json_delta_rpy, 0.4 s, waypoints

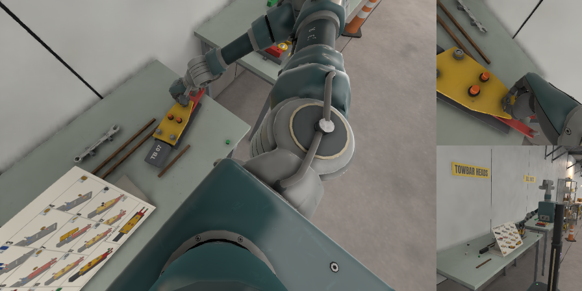R 480 -265 65, -1 -1 -100, 95 32 -1, 3, tips 15 34 124, 15 60 125, 7 43 71, -10 40 64, -21 39 58. Base. Head -49 69. Camera 90 -48 639, 23 -27 -93, -76 -65 0

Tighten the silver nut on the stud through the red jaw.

{"arm": {"position": {"x": -0.2, "y": 0.3, "z": 0.4}, "rotation": {"roll": 0.1, "pitch": 0.0, "yaw": -6.5}, "grip": 0.00, "thumb": {"thumb_x": 1.6, "thumb_y": 15.2, "thumb_z": -5.4}, "index": {"index_x": 2.8, "index_y": -17.8, "index_z": -6.5}, "middle": {"middle_x": 0.0, "middle_y": 0.1, "middle_z": -4.5}, "ring": {"ring_x": 0.0, "ring_y": 0.2, "ring_z": -4.6}, "little": {"little_x": 1.0, "little_y": 1.0, "little_z": -3.0}}, "base": {"forward": 0.1, "left": 0.0, "turn_left": 0.0}, "head": {"pan": 0.1, "tilt": 0.0}}
